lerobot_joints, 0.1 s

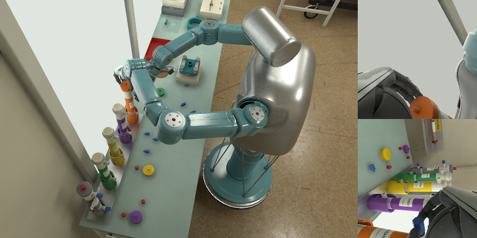R joints 93 -3 -81 66 75 -44 -45, 590 180 226, 60 14 -79, -21 98 1, 3, tips 18 34 105, 18 59 107, 6 45 62. L joints 114 40 -97 86 85 -59 28, 630 183 282, 0 0 -100, -93 37 0, 44, tips 16 -16 124, 22 -75 125, 5 -76 125. Torso joints 259. Base. Camera 136 873 1254, 18 -52 -83, -93 -37 3
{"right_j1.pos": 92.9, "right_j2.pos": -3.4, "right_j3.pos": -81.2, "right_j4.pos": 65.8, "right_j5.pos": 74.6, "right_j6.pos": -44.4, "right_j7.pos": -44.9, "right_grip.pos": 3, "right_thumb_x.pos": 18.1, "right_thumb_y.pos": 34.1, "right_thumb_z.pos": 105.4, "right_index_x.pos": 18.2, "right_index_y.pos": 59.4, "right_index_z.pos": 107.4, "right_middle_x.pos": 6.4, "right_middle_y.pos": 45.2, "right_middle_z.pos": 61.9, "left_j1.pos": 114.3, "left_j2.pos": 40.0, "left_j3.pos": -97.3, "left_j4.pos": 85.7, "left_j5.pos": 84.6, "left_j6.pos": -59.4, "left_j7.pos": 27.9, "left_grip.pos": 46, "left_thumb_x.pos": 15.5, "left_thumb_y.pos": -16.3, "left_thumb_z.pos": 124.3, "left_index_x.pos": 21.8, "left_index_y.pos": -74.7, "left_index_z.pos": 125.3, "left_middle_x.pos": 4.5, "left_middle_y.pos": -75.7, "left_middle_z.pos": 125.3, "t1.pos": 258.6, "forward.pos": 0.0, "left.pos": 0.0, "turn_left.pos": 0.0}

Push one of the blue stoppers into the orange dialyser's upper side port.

{"right_j1.pos": 93.4, "right_j2.pos": -3.7, "right_j3.pos": -81.7, "right_j4.pos": 65.0, "right_j5.pos": 75.5, "right_j6.pos": -44.0, "right_j7.pos": -45.5, "right_grip.pos": 0, "right_thumb_x.pos": 18.4, "right_thumb_y.pos": 40.5, "right_thumb_z.pos": 102.3, "right_index_x.pos": 19.3, "right_index_y.pos": 51.1, "right_index_z.pos": 102.7, "right_middle_x.pos": 6.4, "right_middle_y.pos": 44.9, "right_middle_z.pos": 61.8, "left_j1.pos": 114.4, "left_j2.pos": 40.0, "left_j3.pos": -97.2, "left_j4.pos": 85.6, "left_j5.pos": 84.7, "left_j6.pos": -59.6, "left_j7.pos": 27.8, "left_grip.pos": 30, "left_thumb_x.pos": 18.4, "left_thumb_y.pos": -53.1, "left_thumb_z.pos": 112.3, "left_index_x.pos": 20.5, "left_index_y.pos": -51.8, "left_index_z.pos": 118.4, "left_middle_x.pos": 4.3, "left_middle_y.pos": -62.6, "left_middle_z.pos": 121.3, "t1.pos": 257.9, "forward.pos": -0.1, "left.pos": 0.1, "turn_left.pos": 0.0}
